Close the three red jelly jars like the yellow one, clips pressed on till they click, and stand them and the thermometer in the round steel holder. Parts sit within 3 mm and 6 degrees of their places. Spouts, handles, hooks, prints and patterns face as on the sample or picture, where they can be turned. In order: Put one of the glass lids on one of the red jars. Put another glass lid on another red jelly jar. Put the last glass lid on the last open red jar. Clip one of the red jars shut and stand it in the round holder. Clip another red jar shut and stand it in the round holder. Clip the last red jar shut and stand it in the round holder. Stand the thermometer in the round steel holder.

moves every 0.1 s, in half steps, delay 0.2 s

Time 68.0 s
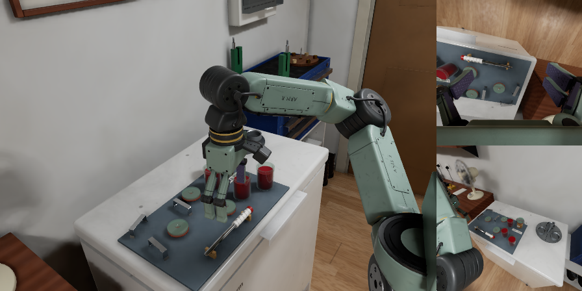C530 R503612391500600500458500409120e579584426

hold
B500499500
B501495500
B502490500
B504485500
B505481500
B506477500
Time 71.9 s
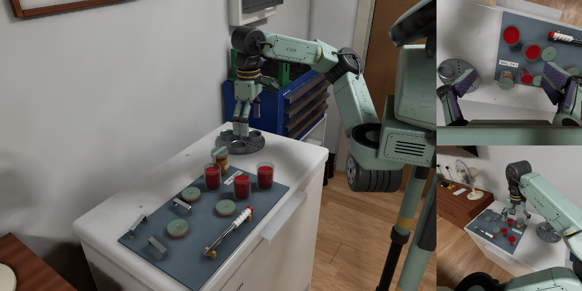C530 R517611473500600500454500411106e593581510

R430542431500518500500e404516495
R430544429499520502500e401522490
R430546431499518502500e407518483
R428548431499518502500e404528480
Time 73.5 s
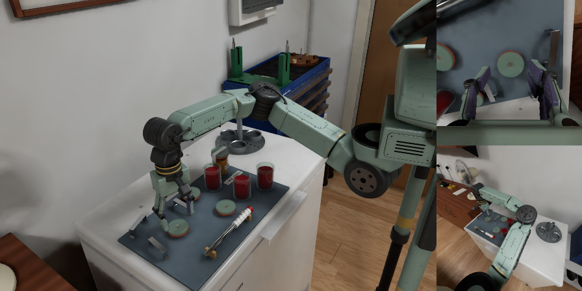C530 R466649422501600501418501442070e530596486

hold
R501514502
R501526502
R499532502
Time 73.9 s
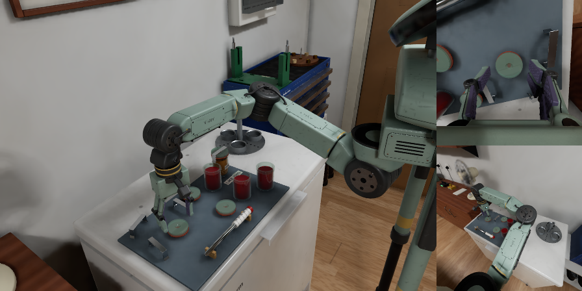C530 R466649422500600500418500442070e529597485

R500528500
R501518498
hold
hold
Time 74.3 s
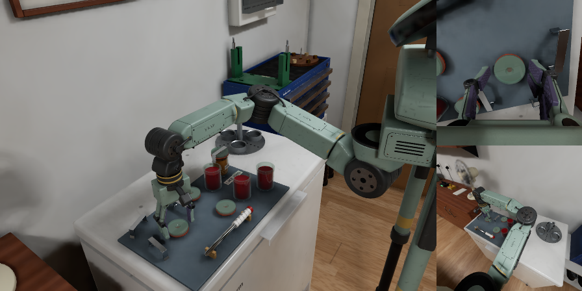C530 R466656422500600500418500442070e529599486

hold
R500502500500502500482
hold
hold
hold
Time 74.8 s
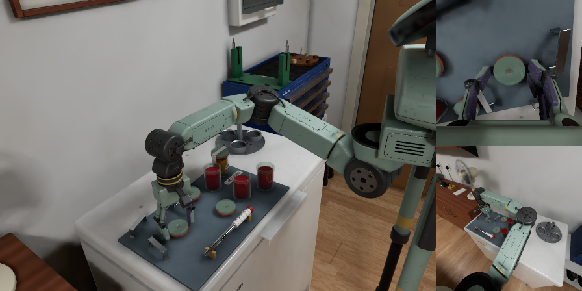C530 R466656422500600500418500443066e529600487

hold
R500496500
R501480502500502500495
R505456504500506500500
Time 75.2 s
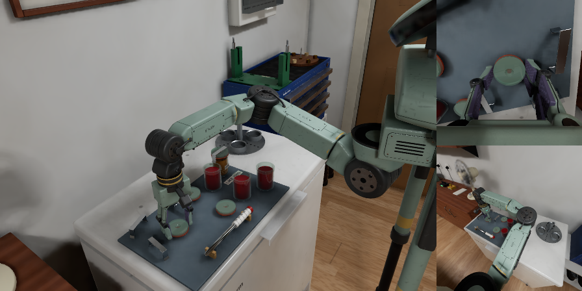C530 R466656422500600500418500443056e529600487

R519430513500514500500
R538418529500520500500
R560424545500524500500
R576442556498526499500
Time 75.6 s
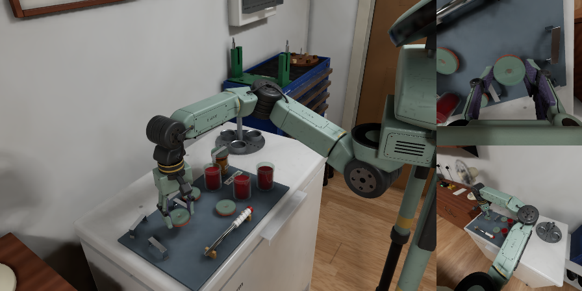C530 R469645424500600500414500449056e531596487

R581464561499524498500
R585476567501526498500
R588488565501524498500e581518559
R591492568501526498500e585530560
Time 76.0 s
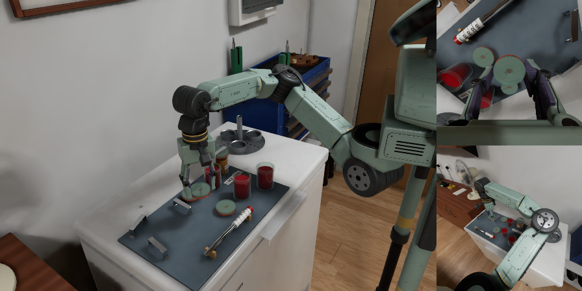C530 R485634436499600500406499465056e547588497

R591498570499526498500
R588502565501524498500
R569504550501518498500
R546504535501514498500
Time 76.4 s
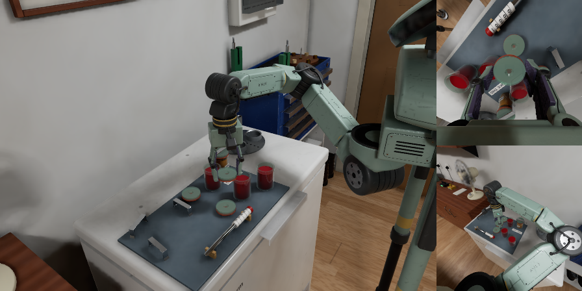C530 R504633451499600500401499483056e566592510

R524502519
R507502506
hold
hold
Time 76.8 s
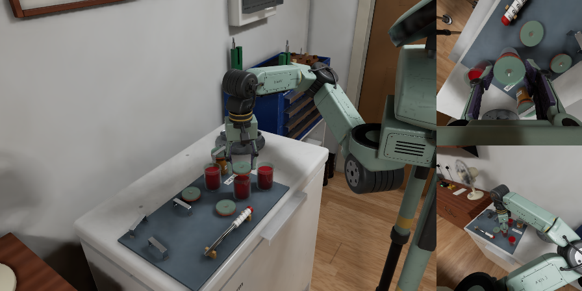C530 R512633457499600500400499491056e579594514

R500512500
R500524500
R500528500
R500522500
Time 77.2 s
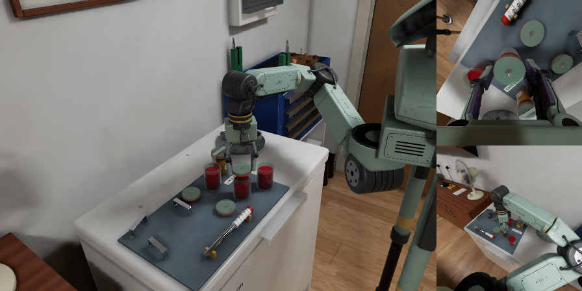C530 R512635457500600500400500491056e579594514

R500514500
hold
R500502500
hold
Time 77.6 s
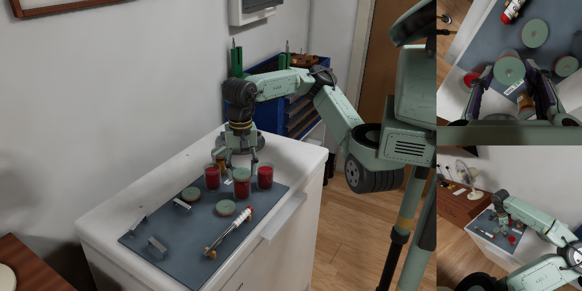C530 R512639457500600500400500491056e579596515

R500502500500500500513
hold
R500500500
hold
R500494500
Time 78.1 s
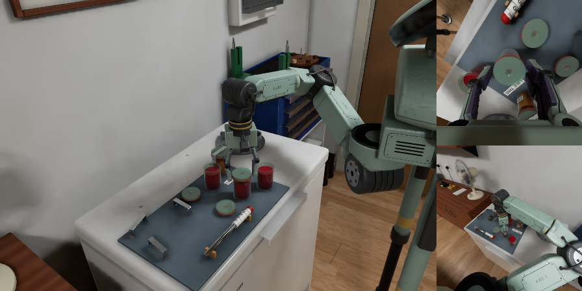C530 R512639457500600500400500491066e579596515

R500480500
R497464497
R484450481
R471452463
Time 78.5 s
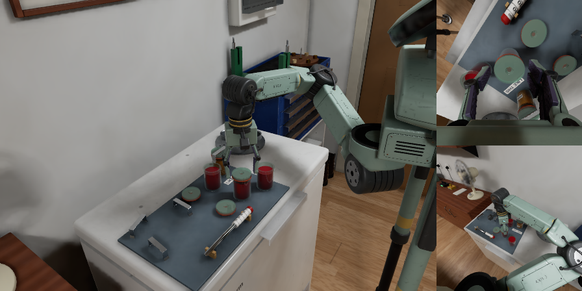C530 R512636457500600500400500491069e579595515

R457490445
R450536439
R456572447
R469586462
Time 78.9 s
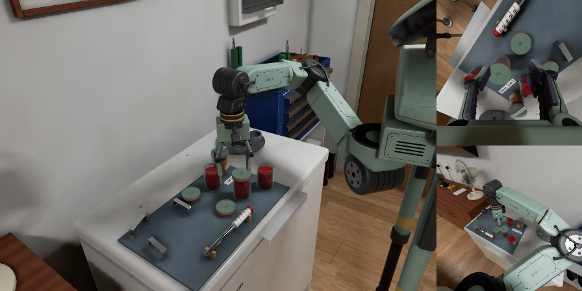C530 R505631448500600500400500491069e570590510

R483578477
R492558490
R499528498
hold
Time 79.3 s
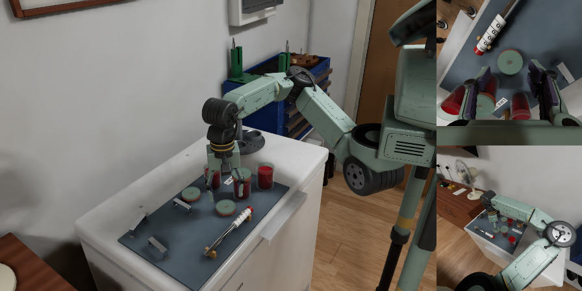C530 R500647441500600501400501491069e560593508

hold
hold
R500512500
R498526499e499504502
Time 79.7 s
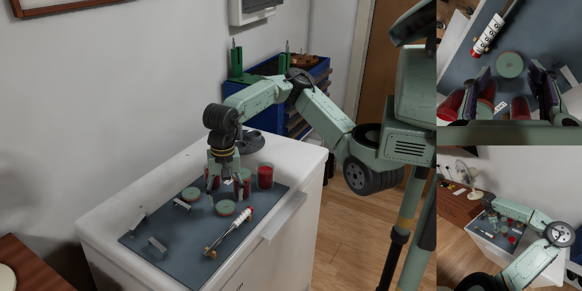C530 R500649441500600500400500491069e559595508

R498532499
R500530500
R500518500
hold
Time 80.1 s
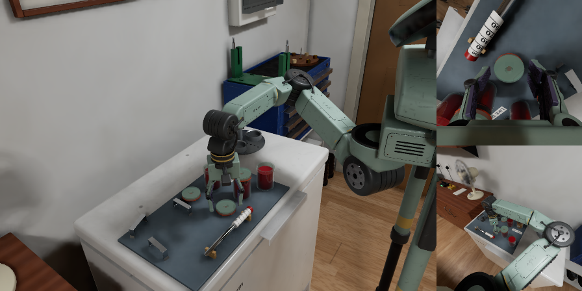C530 R499654441500600500400500491069e559596508

hold
hold
R500500500500500500483
R500502500
hold
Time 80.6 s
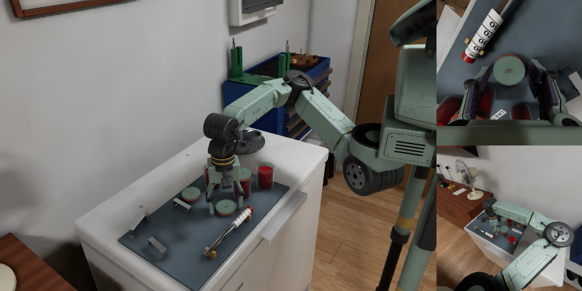C530 R499656441500600500400500491069e559597509

hold
hold
R500496500
R502482501500502500495
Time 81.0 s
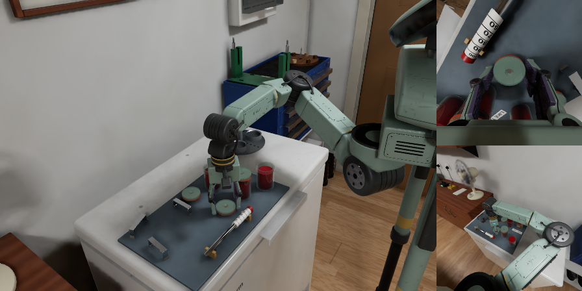C530 R499656441500600500400500491056e559597509

R502460501500504500500
R501434502500510500500
R501410502500514500500
R507402506500516500500
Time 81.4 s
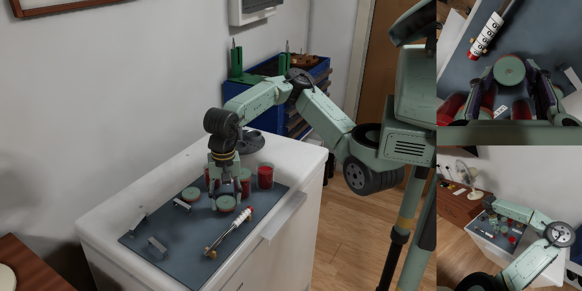C530 R500650441500600500400500493056e559595508

R514404510500518500500e509484496
R525422521500518500500e517500507
R539448533501514498500
R557472549501516498500
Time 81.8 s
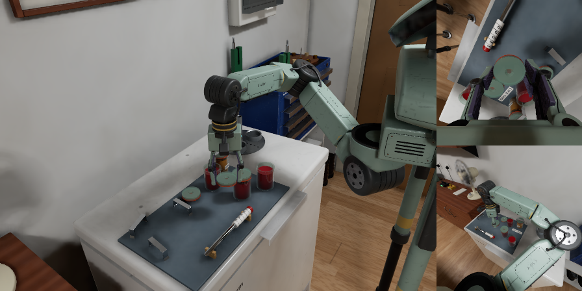C530 R502630442499600500400499506056e562588507

R571492559501516498500
R576504564501518498500e607504527
R578510565499518498500e612510522
R576520562500518500500
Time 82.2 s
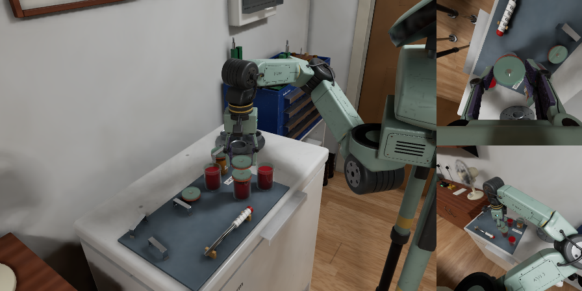C530 R514625453499600500402499517056e575589512

R569530558500516500500
R549536540501512498500
R524532519501508498500
R508522508
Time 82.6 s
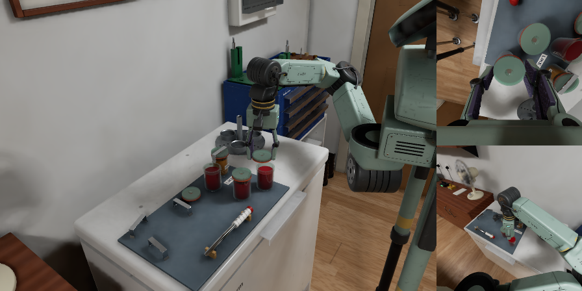C530 R529630466499600500405499530056e598595516

R501508502
hold
hold
hold
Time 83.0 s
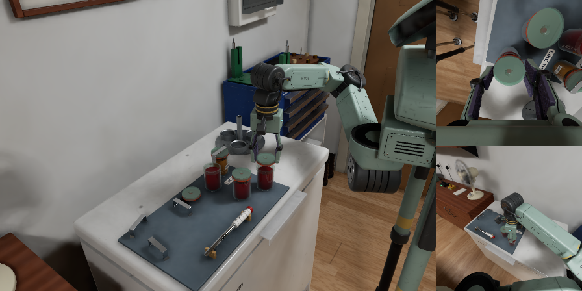C530 R531634468500600500405500532056e603598517

R500512500
R498524499
R498528499
R500522500
R502512501
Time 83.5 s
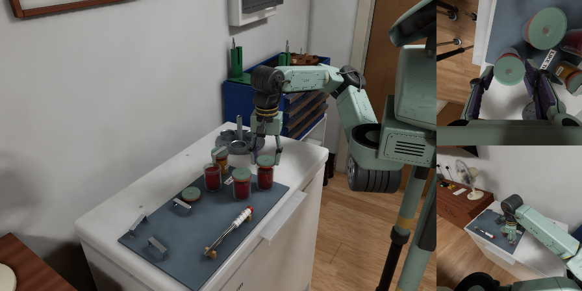C530 R531636468500600500405500532056e603599518

hold
R500502500
hold
R500502500500502500513
hold
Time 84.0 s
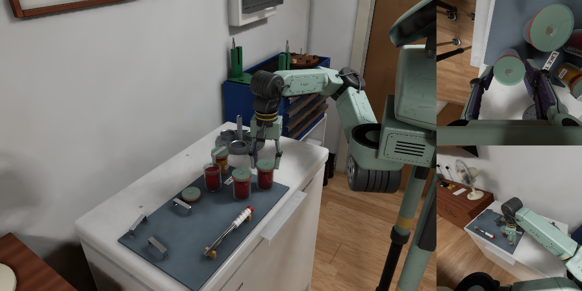C530 R531639468500600500405500532056e603600518

R500500500500500500500
hold
R500494500
R498480499
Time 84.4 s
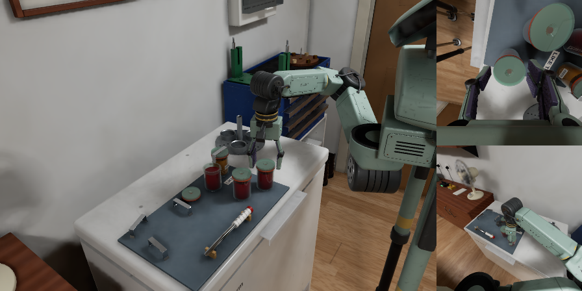C530 R531639468500600500405500533069e603600518

R496460499500502500500
R480438497500504500500
R456424494500508500500
R426440490500508500500
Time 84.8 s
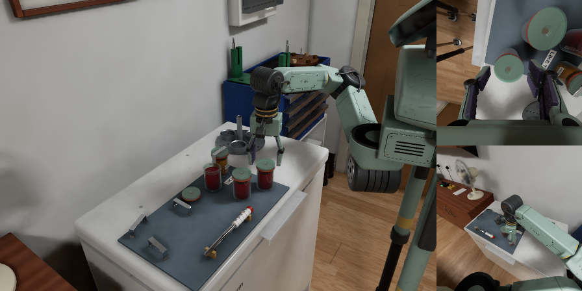C530 R531635468500600500406500533069e602598517

R406472487500508500500
R395502484500508500500
R395520484500510500500
R396534484500510500500
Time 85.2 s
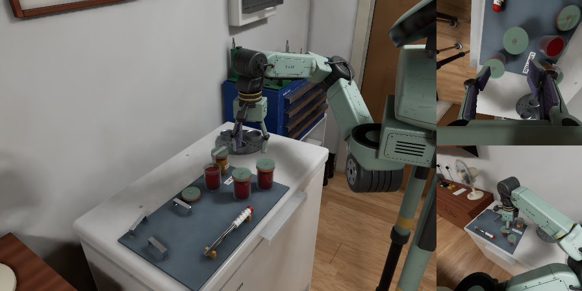C530 R517623466500600500408500538069e589589513

R398544485501508502500
R402554486501508502500
R406560487501508502500
R414568487501508502500
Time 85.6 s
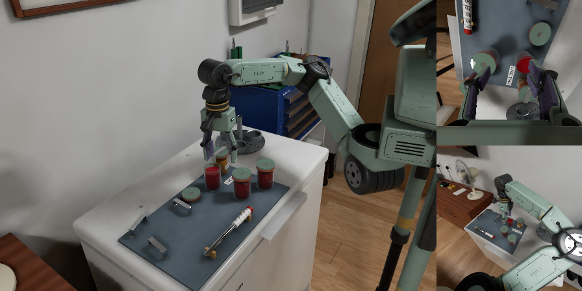C530 R495629462501600500410501544069e569587509

R425572488499508502500
R446566492499508502500
R470552496
R488530499
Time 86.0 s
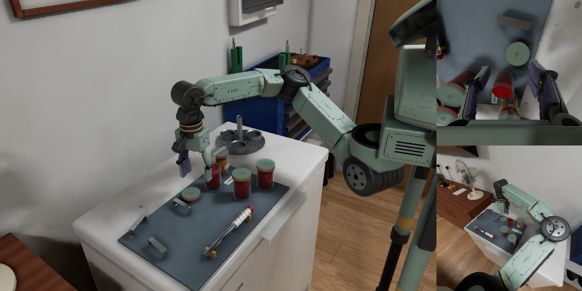C530 R477642459501600500413501550069e554592504

hold
hold
hold
R500514500
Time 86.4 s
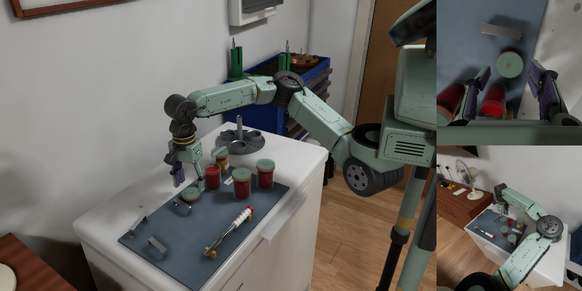C530 R473649458501600500414501551069e550596504

R500526500
R499532502
R499530502
R500518500
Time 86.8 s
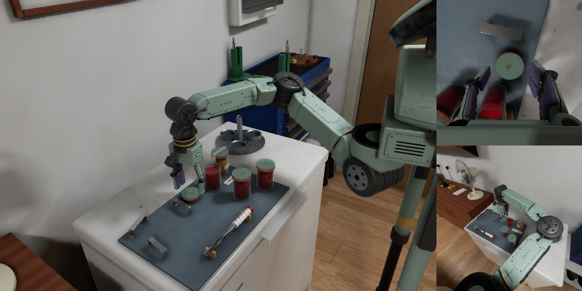C530 R473652458500600500414500551069e550597504

hold
hold
hold
R500502500500500500483
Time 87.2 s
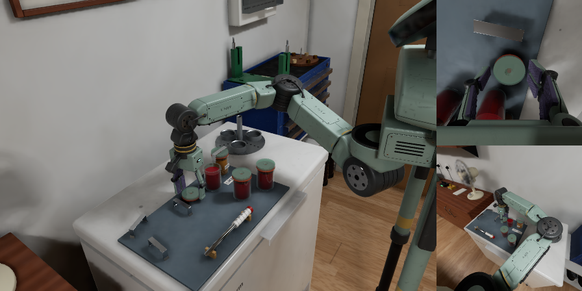C530 R473656458500600500414500551069e550599505

hold
R500502500
hold
hold
R500498500
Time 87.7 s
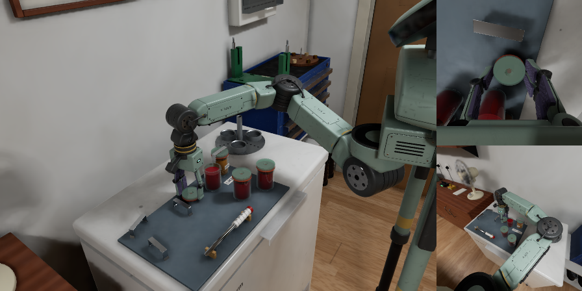C530 R473656458500600500414500551056e550599505

R500484500500502500495
R500462500
R502436501500504500500
R503416503500506500500
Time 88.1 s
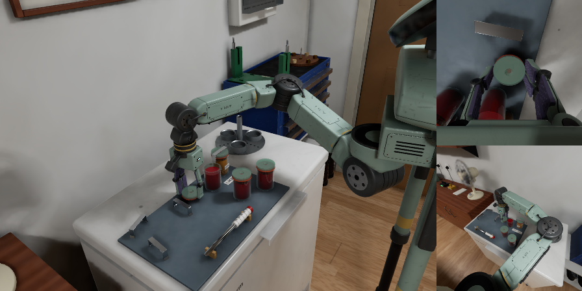C530 R473654458500600500415500552056e550598505

R507408506500506500500
R512416509500506500500
R524444517500506500500
R539472525
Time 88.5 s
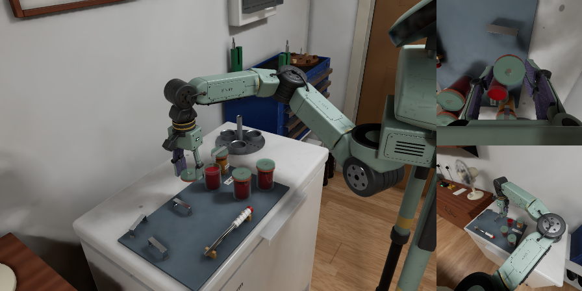C530 R474637459500600500417500555056e552591502

R556494538500504500500
R568504546501506498500
R558510539501506498500
R534514522501504498500e538500514
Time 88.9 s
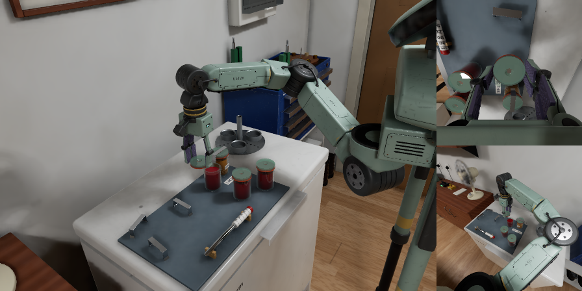C530 R483631466499600500419499558056e561587505

R514512510
hold
hold
hold
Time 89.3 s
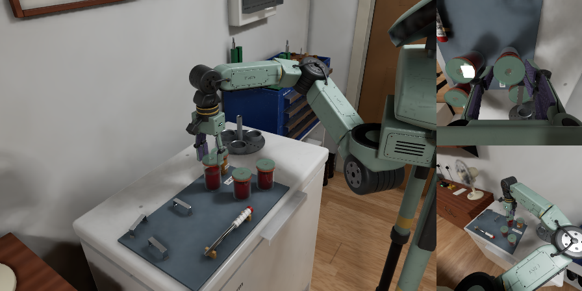C530 R490634470500600500420500560056e570588509

R500512500
R498524499
R498528499
R500524500
hold
